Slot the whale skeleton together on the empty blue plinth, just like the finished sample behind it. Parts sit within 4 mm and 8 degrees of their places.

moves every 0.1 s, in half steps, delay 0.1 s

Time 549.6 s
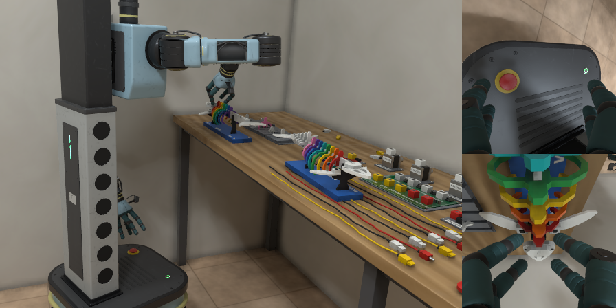C516 R491574706477583550409499460035t518474631i519525631m481524631r481477631e528519607 L412707669548585477556450433112t519566631i519434631m481434631r481566631e360589684

R499494497
R499484497m500501500r500499500
R508468498
R521450496
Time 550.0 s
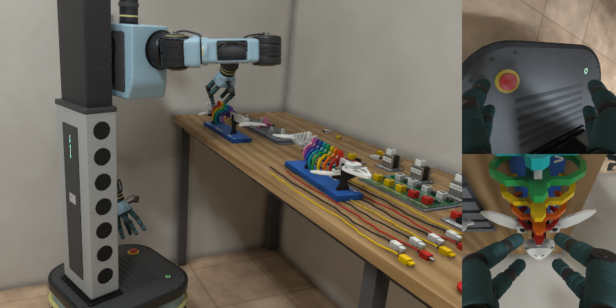C516 R491572706477583550409499460035t518474631i519526631m481525631r481475631e528518607 L412707669548585477556450433112t519566631i519434631m481434631r481566631e360589684

R548454493
R578476490
R603502486502500501500
R614520483
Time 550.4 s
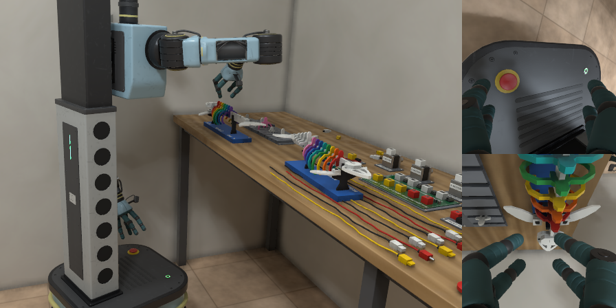C516 R500566705477583550409499459035t518474631i519526631m481525631r481475631e528517603 L412707669548585477555450433112t519566631i519434631m481434631r481566631e360589684

R617526482503500499500
R616528484
R611530484503500499500e501516487
R611530484503502499500
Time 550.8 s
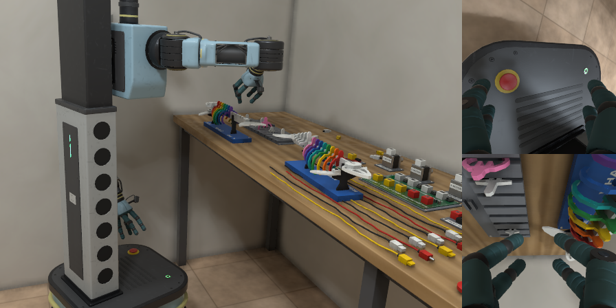C516 R523571702476583551409499459035t518474631i519526631m481525631r481475631e529522598 L412707669548585477556450433112t519566631i519434631m481434631r481566631e360589684

R599532486
R579538488
R551538492
R525532496
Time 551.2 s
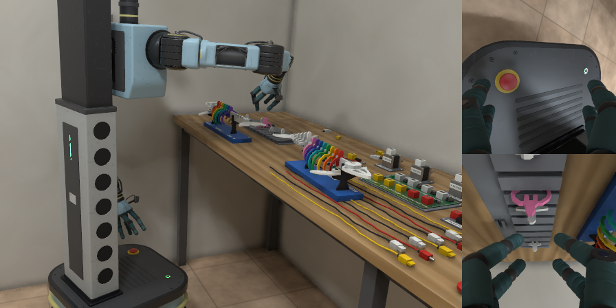C516 R537577700476582552409499460035t518474631i519526631m481525631r481475631e529524598 L412707669548585477556450433112t519566631i519434631m481434631r481566631e361589684

R510522499
hold
hold
hold
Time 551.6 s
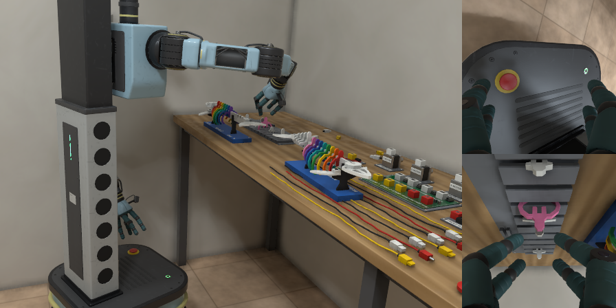C516 R539581700477582552408500460035t518474631i519526631m481525631r481475631e529526599 L412707669548585477556450433112t519566631i519434631m481434631r481566631e361589684

hold
R496510500503500499500t500512500i500487500m500488500r500512500
R496520500
R496530500t500512500i500487500m500488500r500512500
R497530498t500502499i500495498m500496499r500504499
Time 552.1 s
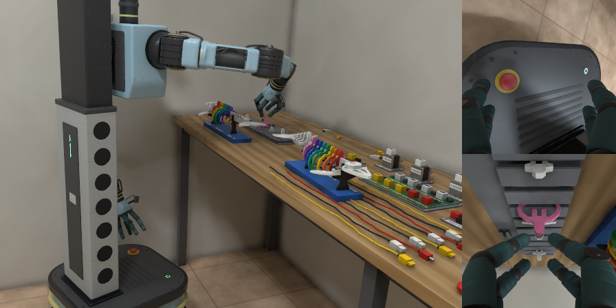C516 R539584700477582553408500460013t518485631i519515632m481515631r481485631e529528598 L412707669548585477556450433112t519566631i519434631m481434631r481566631e361589684

R498522499t500504498i500492497m500493497r500507497
Rt500501500i500497499m500498499r500502499
Rt500505499i500493498m500494498r500506498
Rt500505499
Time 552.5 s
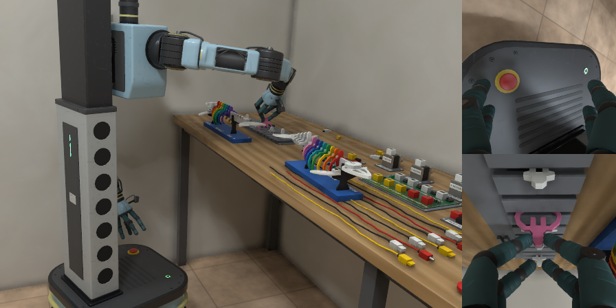C516 R539586700477582553408500460010t518486631i519512631m481511630r481489629e528529599 L412707669548585477556450433112t519566631i519434631m481434631r481566631e361589684

hold
hold
R498488499
R497474498
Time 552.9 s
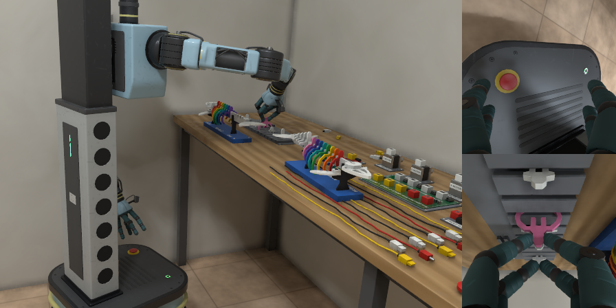C516 R539586700477582553408500460009t518487631i519512631m481508629r481492629e528529599 L412707669548585477556450433112t519566631i519434631m481434631r481566631e361589684

R493448496
R486424492
R466410475
R445408459
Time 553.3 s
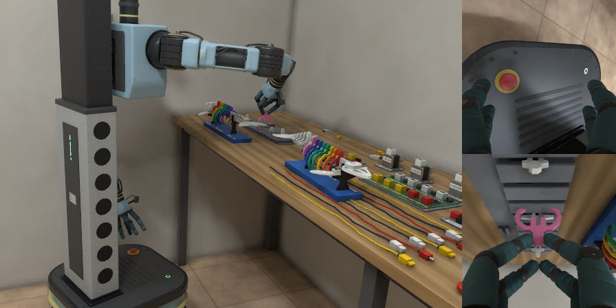C516 R537575698477582553408501460009t518487631i519512631m481508629r481492629e529525596 L412707669548585477556450433112t519566631i519434631m481434631r481566631e361589684

R423422441
R410434432
R404444426
R403450425497498501500
